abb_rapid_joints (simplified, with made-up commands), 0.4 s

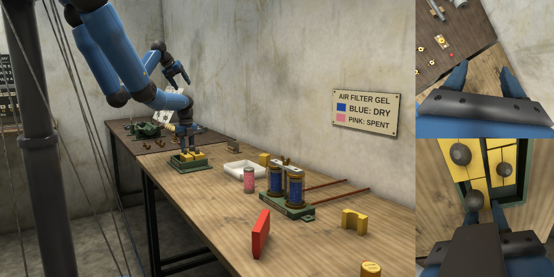R joints -41 30 50 0 -81 131, 472 129 53, 0 0 -100, -100 0 0, 31. L joints 17 14 124 0 -103 -146, 550 362 342, 55 17 -82, 69 -65 33, 66. Torso joints 845. Base. Camera -24 -1248 451, 39 89 -23, 91 -41 -5
T_ROB_R: MoveAbsJ [-41.4,30.5,50.1,0.0,-80.8,131.1], v10, fine, tool0;
T_ROB_R: g_MoveTo 30.7;
T_ROB_L: MoveAbsJ [17.5,13.9,123.7,0.4,-102.9,-145.5], v10, fine, tool0;
T_ROB_L: g_MoveTo 65.7;
Set_torso [845.0];
Set_base [0.0,0.0,0.0];

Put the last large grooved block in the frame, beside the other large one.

T_ROB_R: MoveAbsJ [-41.4,30.0,51.8,0.0,-82.1,131.1], v20, fine, tool0;
T_ROB_L: MoveAbsJ [17.5,13.9,123.8,0.4,-102.9,-145.5], v10, fine, tool0;
Set_base [-0.1,0.1,0.0];
